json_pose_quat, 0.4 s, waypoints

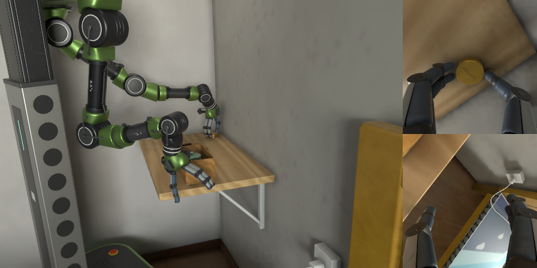R 202 -484 21, 22 -46 -86, 36 -78 50, 126, tips 0 -75 146, 12 74 147, -12 74 147. L 726 -4 19, -1 0 -100, 96 27 -1, 54, tips 0 36 145, 12 -35 147, -12 -35 147. Base. Camera -424 -1310 515, 61 74 -27, 76 -64 -5
{"right": {"position": [0.202, -0.484, 0.021], "rotation": [0.254, 0.943, 0.207, 0.059], "gripper": 0.126, "thumb": [0.000, -0.075, 0.146], "index": [0.012, 0.074, 0.147], "middle": [-0.012, 0.074, 0.147]}, "left": {"position": [0.726, -0.004, 0.019], "rotation": [0.001, -0.603, -0.797, 0.004], "gripper": 0.054, "thumb": [0.000, 0.036, 0.145], "index": [0.012, -0.035, 0.147], "middle": [-0.012, -0.035, 0.147]}, "base": [0.000, 0.000, 0.000]}

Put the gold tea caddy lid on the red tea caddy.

{"left": {"position": [0.727, -0.003, 0.017], "rotation": [0.000, -0.603, -0.797, 0.003], "gripper": 0.031, "thumb": [0.000, 0.027, 0.145], "index": [0.012, -0.027, 0.146], "middle": [-0.012, -0.027, 0.146]}}
